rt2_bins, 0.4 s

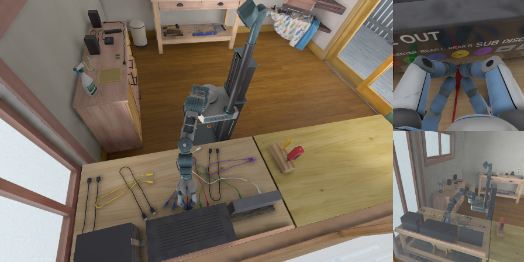R 387 758 68, 10 69 -72, 63 -60 -49, 16, tips 0 -17 156, 15 0 154, 0 18 156, -19 0 157. Base. Camera 453 965 1083, -18 -54 -82, -97 23 7

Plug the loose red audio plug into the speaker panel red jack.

0 91 89 150 128 128 132 252 128 128 128 128 128 128 128 128 128 128 128 128 128 128 128
